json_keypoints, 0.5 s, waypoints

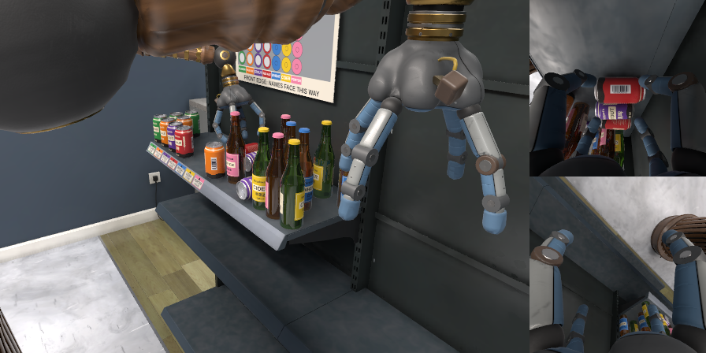R 503 -646 299, 0 0 -100, 0 100 0, 195, tips 0 -110 179, 109 0 179, 0 109 179, -109 0 179. L 802 254 97, 3 -34 -94, 64 73 -24, 107, tips 0 64 179, 64 0 179, 0 -63 179, -64 0 179. Base. Camera 81 -921 502, 53 76 -38, 82 -57 1
{"right": {"points": [503.6, -646.0, 418.8, 503.4, -753.5, 298.6, 503.3, -538.1, 299.0], "thumb": [0.0, -109.6, 178.9], "index": [109.4, 0.0, 179.0], "middle": [0.0, 109.4, 179.0], "ring": [-109.4, 0.0, 179.0]}, "left": {"points": [798.2, 294.7, 209.7, 842.9, 300.4, 81.5, 760.7, 208.0, 112.1], "thumb": [0.0, 63.5, 178.7], "index": [63.5, 0.3, 178.6], "middle": [0.0, -63.4, 178.8], "ring": [-63.6, -0.3, 178.7]}, "base": [0.0, 0.0, 0.000]}

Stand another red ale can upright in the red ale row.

{"right": {"points": [503.9, -646.0, 418.6, 503.8, -753.6, 298.5, 503.7, -538.2, 298.7]}, "left": {"points": [800.9, 276.9, 161.0, 843.2, 279.9, 33.7, 765.7, 192.8, 62.6], "thumb": [0.0, 58.0, 178.7], "index": [58.0, 0.3, 178.6], "middle": [0.0, -58.0, 178.8], "ring": [-58.2, -0.3, 178.7]}, "base": [0.0, 0.2, 0.000]}
